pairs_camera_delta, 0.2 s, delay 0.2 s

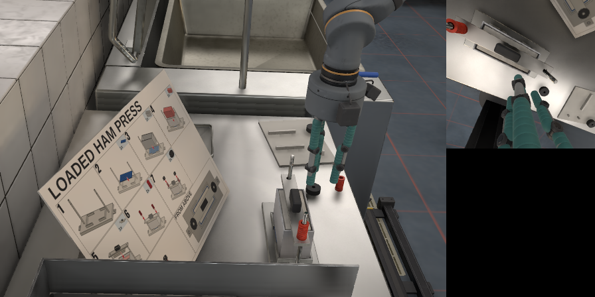R 188 47 1006, -6 85 53, -95 -21 24, 40. Base. Camera 706, 5 -84 -54

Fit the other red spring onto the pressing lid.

position x=+47 y=-2 z=+90 rotation rx=+0.6 ry=+0.2 rz=-0.3 | base forward=+0 left=+0 turn_left=+0.0
